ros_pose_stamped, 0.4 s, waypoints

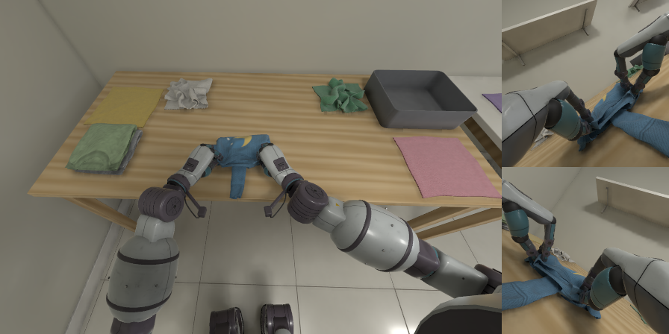R 591 -75 827, 61 20 -76, 73 24 64, 0, tips 21 46 154, 27 65 155, 6 64 154. L 602 88 827, 57 -28 -77, -69 34 -64, 0, tips 21 -50 153, 34 -65 156, 4 -61 154. Base. Head -5 57. Camera 203 -6 1385, 54 -4 -84, -8 -100 0
right_pose: {position: {x: 0.5913, y: -0.0746, z: 0.8273}, orientation: {x: 0.553, y: 0.759, z: 0.277, w: 0.203}}
right_gripper: {position: 0.0000}
right_thumb: {thumb_x: 0.0206, thumb_y: 0.0459, thumb_z: 0.1537}
right_index: {index_x: 0.0266, index_y: 0.0650, index_z: 0.1553}
right_middle: {middle_x: 0.0060, middle_y: 0.0636, middle_z: 0.1541}
left_pose: {position: {x: 0.6017, y: 0.0883, z: 0.8267}, orientation: {x: -0.498, y: 0.799, z: -0.286, w: 0.180}}
left_gripper: {position: 0.0000}
left_thumb: {thumb_x: 0.0206, thumb_y: -0.0503, thumb_z: 0.1534}
left_index: {index_x: 0.0339, index_y: -0.0653, index_z: 0.1555}
left_middle: {middle_x: 0.0040, middle_y: -0.0608, middle_z: 0.1541}
base: {forward: 0.0000, left: 0.0000, turn_left: 0.000}
head: {pan: -0.080, tilt: 1.000}

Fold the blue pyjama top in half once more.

right_pose: {position: {x: 0.6034, y: -0.0745, z: 0.8731}, orientation: {x: 0.553, y: 0.760, z: 0.276, w: 0.202}}
right_thumb: {thumb_x: 0.0250, thumb_y: 0.0770, thumb_z: 0.1411}
right_index: {index_x: 0.0289, index_y: 0.0426, index_z: 0.1455}
right_middle: {middle_x: 0.0066, middle_y: 0.0554, middle_z: 0.1491}
left_pose: {position: {x: 0.6140, y: 0.0882, z: 0.8727}, orientation: {x: -0.497, y: 0.799, z: -0.286, w: 0.180}}
left_thumb: {thumb_x: 0.0246, thumb_y: -0.0794, thumb_z: 0.1408}
left_index: {index_x: 0.0289, index_y: -0.0440, index_z: 0.1456}
left_middle: {middle_x: 0.0063, middle_y: -0.0523, middle_z: 0.1495}
head: {pan: -0.077, tilt: 1.000}
